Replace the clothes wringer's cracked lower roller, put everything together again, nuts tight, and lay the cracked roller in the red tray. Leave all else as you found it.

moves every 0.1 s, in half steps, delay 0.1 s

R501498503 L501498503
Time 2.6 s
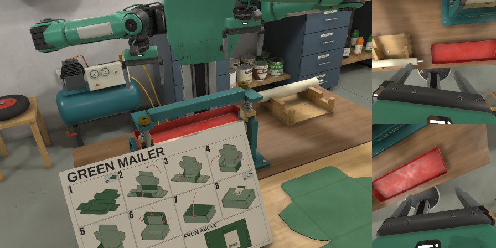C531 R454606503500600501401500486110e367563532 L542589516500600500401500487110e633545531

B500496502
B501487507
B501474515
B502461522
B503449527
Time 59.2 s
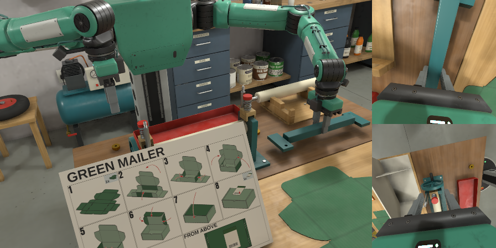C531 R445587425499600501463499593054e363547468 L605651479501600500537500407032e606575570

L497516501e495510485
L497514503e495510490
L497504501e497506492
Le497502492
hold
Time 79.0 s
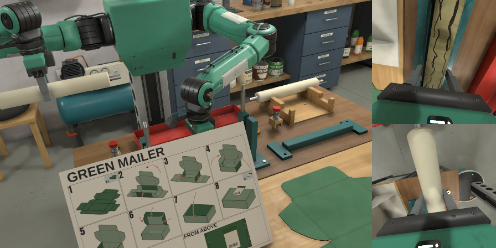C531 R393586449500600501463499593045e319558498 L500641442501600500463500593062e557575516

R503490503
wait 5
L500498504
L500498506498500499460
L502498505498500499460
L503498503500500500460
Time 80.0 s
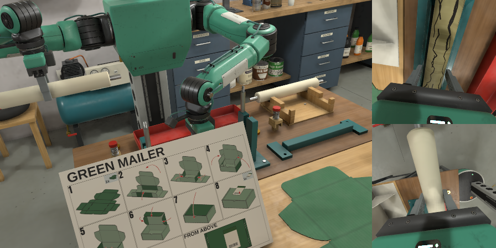C531 R393586449500600501463499593045e319558497 L499641442501600499463501593045e558575516

L503498503500500500490
L503494503500500500490
L503482503500500500490
L503462503
L499436504
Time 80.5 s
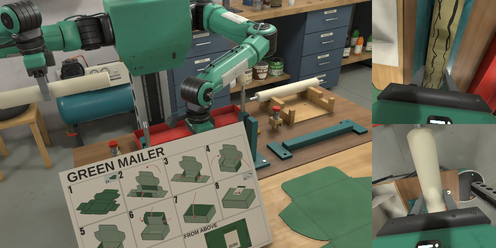C531 R393586449500600501463499593045e319558497 L500640442501600500463500593045e558574516

L499414504
L500398504
L501390503e494446498
L500388504e494444500
L500386504e488444497
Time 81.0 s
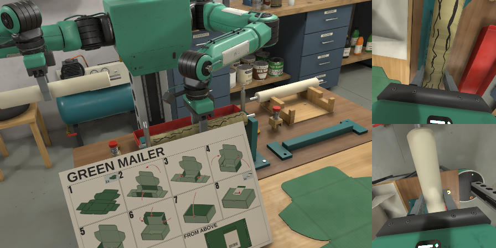C531 R393586449500600501463499593045e319557498 L500617442501600500463501593045e558562516

L500388504e484444498
L501386503e481444499
L500396504e481452499
L500408511e485458500
L497430529e498468506
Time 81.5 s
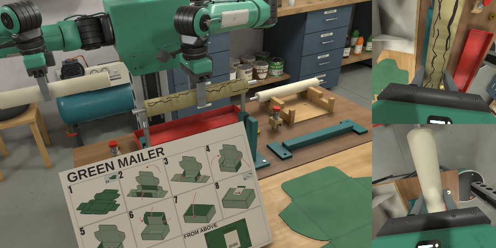C531 R393586449500600501463499593045e319558498 L499590443501600500463500593045e556548517

L496448550e518476515
L495470578e536488523
L494484598e548494530
L491494610e550500530
L490496612e548500532
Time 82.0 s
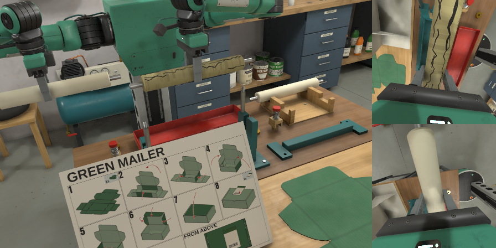C531 R393586449500600501463499593045e319558498 L497582460501600499463501593045e566545524

L491502610e542502529
L490510608502498501500e538504528
L491524606
L490538601
L494558588
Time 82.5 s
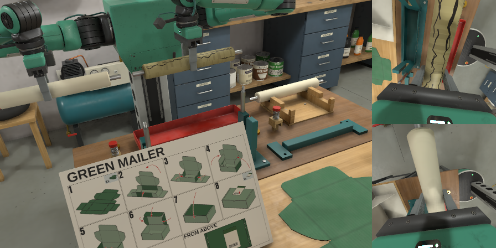C531 R393586449500600501463499593045e319558498 L495586487501600499462501592045e577547531

L495574573501500498500
L495586556e514546501
L497592542e511548500
L499594525e507550498
L500588515e505550498
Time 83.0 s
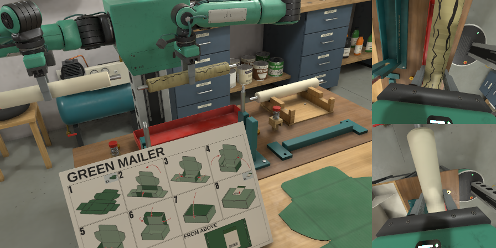C531 R393586449500600501463499593045e319558497 L493609502501600499462501592045e581559532

L502566507e501542496
Re501498498 L502544505e501528498
L500518504e498510499
Re504508495 L500502504e501502498
hold
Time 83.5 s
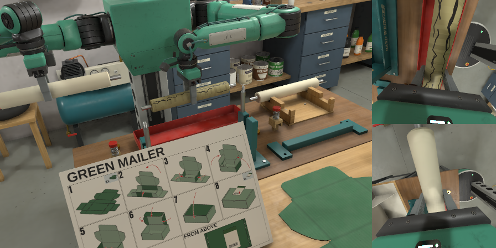C531 R393587449500600501463499593045e319559497 L493624503501600499462501592045e581565532

hold
hold
hold
hold
L501514503
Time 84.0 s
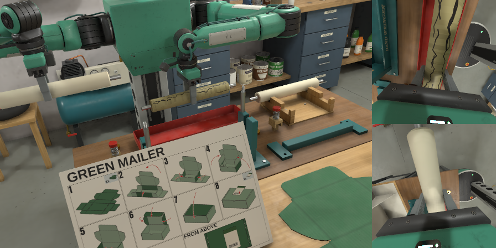C531 R393586449500600501463499593045e319558497 L493623503501600499462501592045e581565532

L499536504499500502500
L499554504
L499560502
L500564504
L500564504
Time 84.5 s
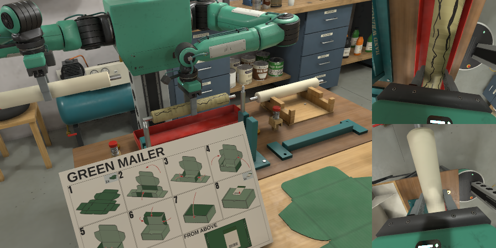C531 R393586449500600501463499593045e319558497 L493639502500600499462501592045e581574532

L500560504e497536501
L500554504e496532500
L501540503500498500500e497524501
L500530504e494516498
L501520503500500500500e496512499
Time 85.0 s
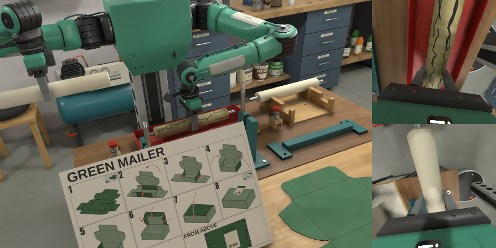C531 R393586449500600501463499593045e319558497 L493653503500600500461501592045e580582532

L500518504e498510499
L501506503
L501498503
hold
hold
hold
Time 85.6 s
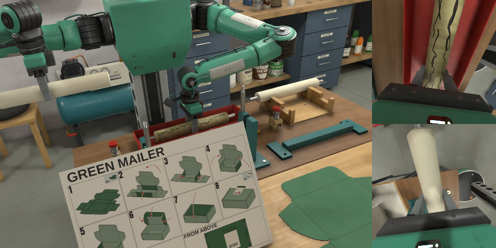C531 R393586449500600501463499593045e319558497 L493656503500600500461500592045e580584532

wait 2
L500500504500500500515
hold
L501500503
hold
L501484503
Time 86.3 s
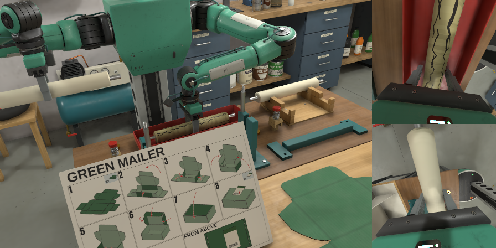C531 R393586449500600501463499593045e319558497 L493656503500600500461500592060e579584532

L501460503
L501434503499494502500
L500412504500486500500
L504398506500466500500
L510394506500440500500e512446507
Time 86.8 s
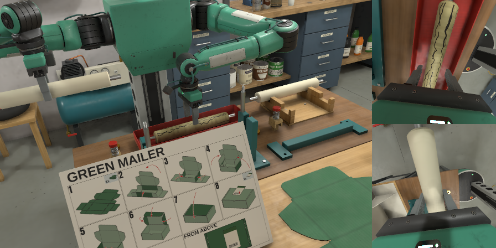C531 R393586449500600501463499593045e319558497 L493638503500600500450500587060e581575532

L525400514500420500508e521444517
L542410523500410500500e534446535
L560426532500406500500
L575442538500402500500
L586462544500404500500
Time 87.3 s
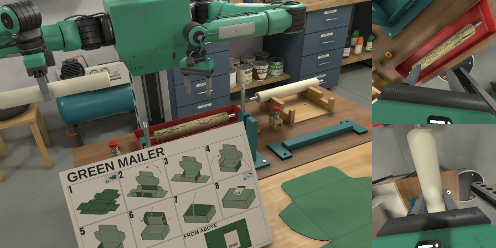C531 R393586449500600501463499593045e319558497 L505617508500600499403500524068e592563544

L593478547500410500500
L595488548503418499500
L595494548502424501500
L595498548500426500500e548500618
L597500549500426500500e539502620
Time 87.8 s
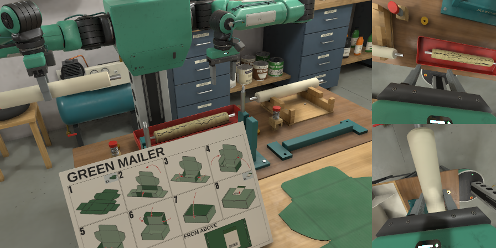C531 R393586449500600501463499593045e319558497 L530614520500600499413499450068e607562573

L597500549501426498500e531504619
L597500549501426498500
L596498546500428500500
L596498546500428500500
L595500548500426500500
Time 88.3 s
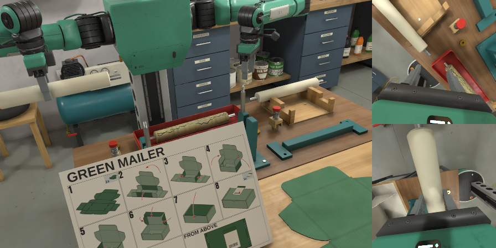C531 R393586449500600501463499593045e319558497 L555614532500600499464499407068e613564606

L595500548501426498500
L594498545501428498500
L590498544500432500500
L577498539500442500500
L557500529501458498500
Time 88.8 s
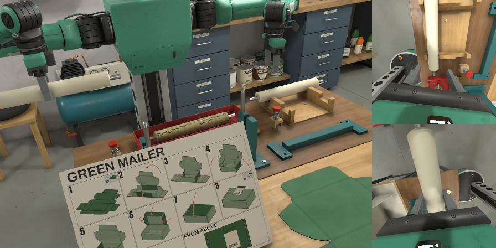C531 R393586449500600501463499593045e319558497 L579614544500600500526500403068e609567632

L534500518501474498500
L514498508
L503498503
hold
hold
hold
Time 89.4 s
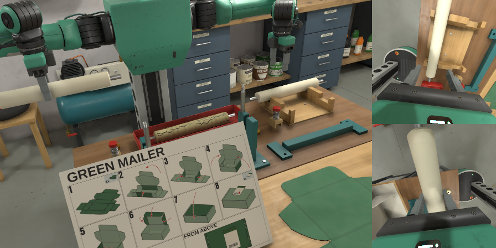C531 R393586449499600501463499593045e319558497 L584614546501600500537500407068e608567636

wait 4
L499500502
hold
hold
hold
L513516510
L528536515
L540552520
L542558519
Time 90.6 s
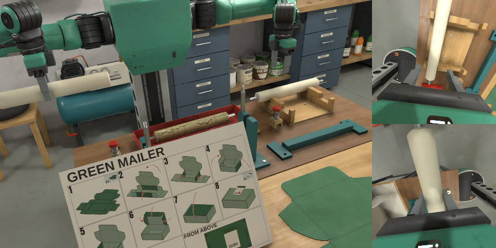C531 R393586449500600501463499593045e319558497 L587619547501600500537500407068e607568639

L538558517
L533556515498500499500
L525556514
L517554511
L508554507
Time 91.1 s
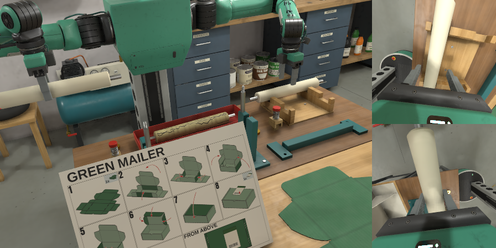C531 R393586449499600501463499593045e319558497 L596635551501600500537500407068e605568643

L503552503
L501544503
L499530502
L499514502
hold
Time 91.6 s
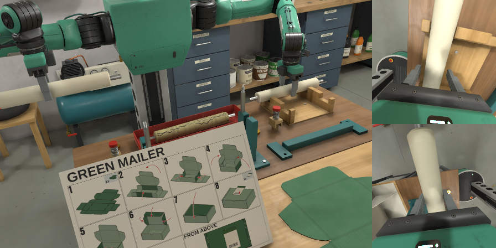C531 R393586449499600501463499593045e319558497 L597646551501600500537500407068e606568641

hold
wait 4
L499500502500500500460
L499500502500500500460
L501500503500500500460
L501498503500500500490
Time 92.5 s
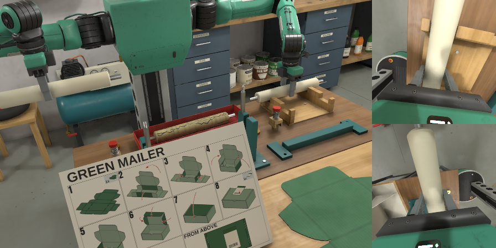C531 R393586449499600501463499593045e319558497 L597647551501600500537500407045e606568641

L501488503500500500490
L501472503500500500490
L499448502e496502509
L499430502498500499500e496502511
L497408501e496502509
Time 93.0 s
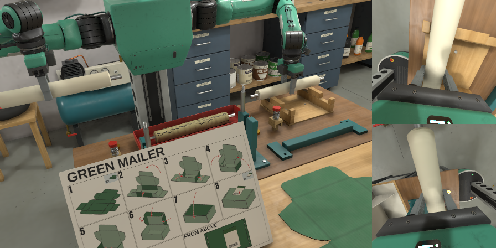C531 R394586449499600501463499593045e319558497 L597640551501600500537500407045e605569644

L500392500e499498504
L498386499e501498496
L494386498e506496485
L490386492e510496474
L488386487
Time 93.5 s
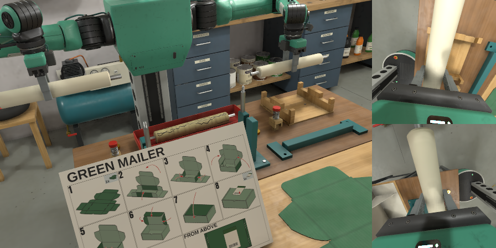C531 R393586449499600501463499593045e319558497 L596613550501600500537499407045e606568643

L480390479
L472394472
L462402459e521474418
L450414446e521462409
L441434436e518462400
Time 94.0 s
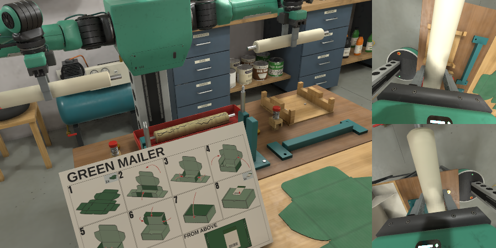C531 R393586449499600501463499593045e319558497 L589587542500600500537499407045e611562625

L433456429e512466393
L429474423
L426486421
L426492421
L425494423e487472392
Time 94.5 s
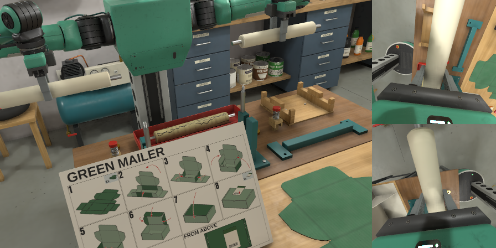C531 R393586449499600501463499593045e319558497 L571579522501600500537500407045e612555597

L427494422e479460399
L427494422e472458401
L427494422e467468399
L427494422e461476397
L428494420e456478399
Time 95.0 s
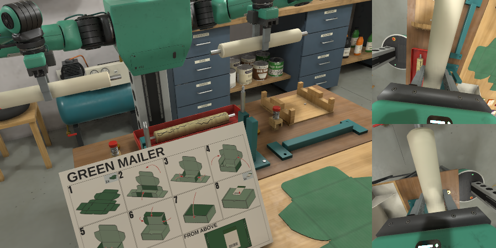C531 R393586449499600501463499593045e319558497 L551579500501600500537500407045e604546571

L428494420e449482400
L428494420e444486403
L430494421e440488408
L430492421e436488412
L429494423e431490417
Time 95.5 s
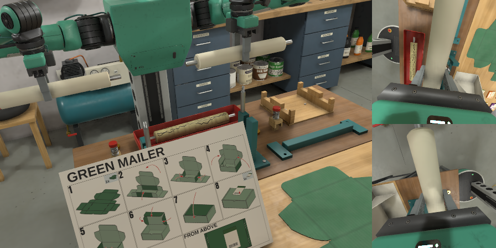C531 R393586449499600501463499593045e319558498 L532579478501600500537500407045e589542546

L427494422e424492419
L428494420e419494421
L430492421e413494425
L430494421e409498430
L435502425e409504436
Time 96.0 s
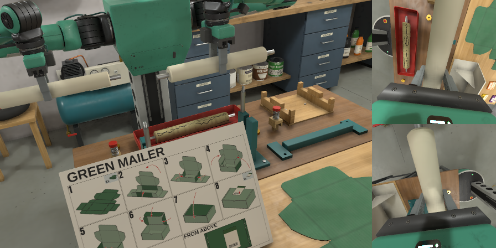C531 R393586449499600501463499593045e319558497 L512579457501600500537500407045e568540527

L441514432e414508445
L457530451
L478546474
L495564491
L504578500500500500500
